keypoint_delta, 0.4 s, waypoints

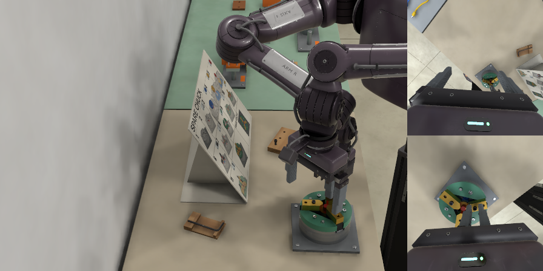R 279 1050 1109, 0 100 0, 71 0 70, 15. L 175 794 839, 0 100 0, -63 0 78, 110. Base. Camera 1161, -3 61 79, 100 5 0

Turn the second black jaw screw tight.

R500500500527500489472500510 L500500500 B500500500
